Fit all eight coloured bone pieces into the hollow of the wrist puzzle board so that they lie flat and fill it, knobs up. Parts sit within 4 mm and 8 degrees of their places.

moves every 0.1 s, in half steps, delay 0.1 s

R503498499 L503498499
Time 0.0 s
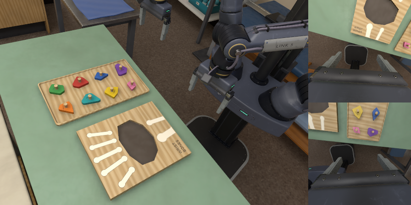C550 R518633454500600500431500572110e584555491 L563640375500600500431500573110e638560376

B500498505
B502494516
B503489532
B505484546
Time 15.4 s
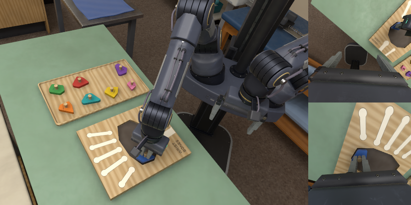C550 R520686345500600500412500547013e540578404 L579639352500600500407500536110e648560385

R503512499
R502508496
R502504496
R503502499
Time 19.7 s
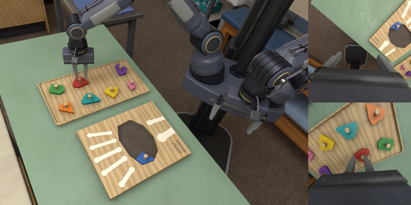C550 R449680430500600500402500482026e513578449 L579639352500600500407500536110e648560385

R491508513
R497506505499498502500
hold
hold
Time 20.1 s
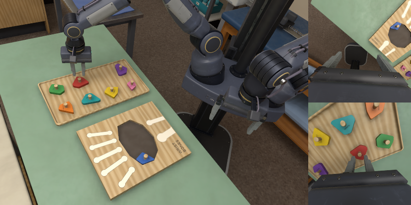C550 R447682432500600500402500480026e511581450 L579639352500600500407500536110e648560385

hold
hold
hold
R503498499
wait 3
R503510499
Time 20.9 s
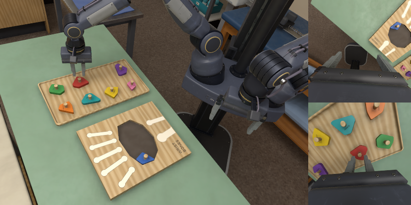C550 R447682432500600500402500480026e511581450 L579639352500600500407500536110e648560385

R503522499
R503530499
R502530501
R504522502
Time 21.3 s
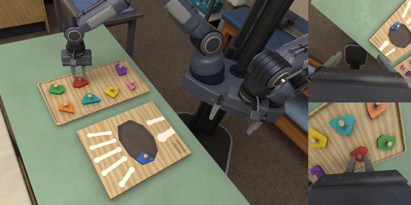C550 R447686432500600500402500480026e509583450 L579639352500600500407500536110e648560385

R502512501
R502506501
hold
hold
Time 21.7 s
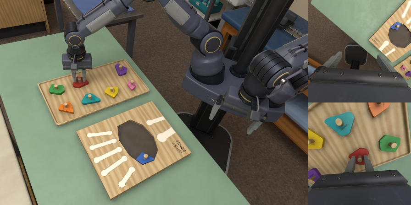C550 R447690432500600500402500480026e508585449 L579639352500600500407500536110e648560385

R502496501500500500474
hold
hold
hold
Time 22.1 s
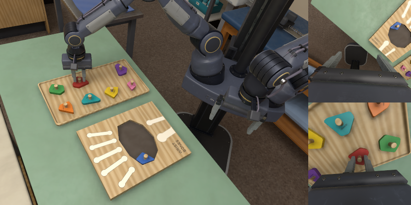C550 R447690432500600500402500480026e508585449 L579639352500600500407500536110e648560385

hold
hold
hold
hold
R504474500
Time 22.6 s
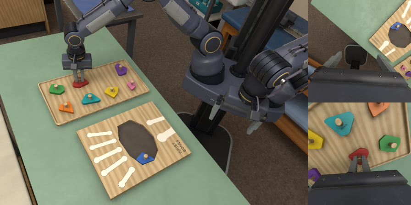C550 R447690432500600500402500480013e508585449 L579639352500600500407500536110e648560385

R510450494500504500500
R528438476502512501500
R547440454502520501500
R567458433500530500500
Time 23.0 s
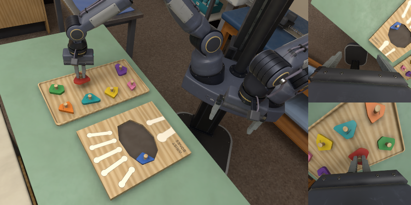C550 R451680428500600500401500486013e512579449 L579639352500600500407500536110e648560385

R582480420500538500500
R591492412500540500500
R592496410498542499500
R590498413498542499500
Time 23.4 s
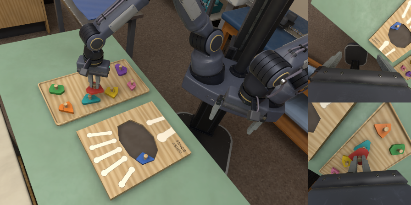C550 R469676410499600500401499514013e522571444 L579639352500600500407500536110e647560385

R592498410501542498500
R591498412501540498500
R591498412500540500500
R592498410500542500500
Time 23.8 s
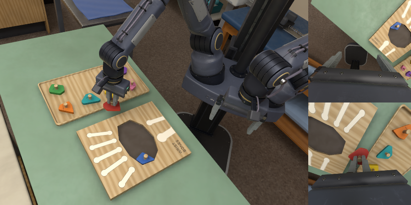C550 R488676390500600501410500544013e528567436 L579639352500600500407500536110e647560385

R592498410498542499500
R592498410498542499500
R591498412500540500500e545504437
R581502420500538500500
